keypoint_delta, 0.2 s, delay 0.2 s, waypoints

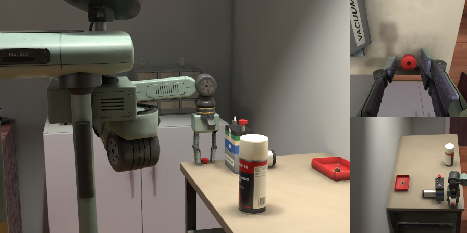R 98 461 1582, 0 100 0, -98 0 -20, 39. Base. Camera 486, 0 20 98, 100 1 0

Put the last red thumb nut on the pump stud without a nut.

R500502500462499492538499508 B500500500
